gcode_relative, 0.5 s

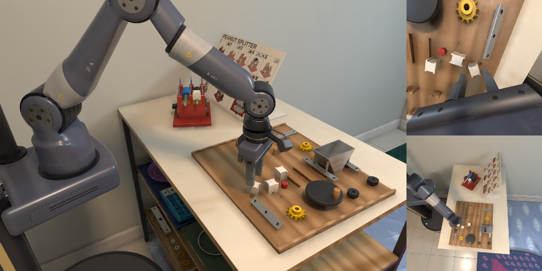R 415 -375 911, 1 0 -100, -96 -30 -1, 38. Base. Camera -93 -790 1423, 54 67 -51, 76 -65 -3

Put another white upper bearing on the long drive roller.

G91 G1 X0.0 Y-3.4 Z-25.6
